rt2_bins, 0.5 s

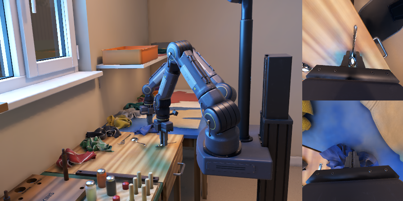R 502 -326 791, 0 4 -100, -86 -51 -2, 2. L 362 -80 779, -1 0 -100, -75 67 0, 18. Base. Camera 41 1355 1353, 25 -94 -23, -97 -25 -4

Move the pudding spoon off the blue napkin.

0 128 128 128 130 127 128 255 129 126 144 129 127 117 208 128 128 128
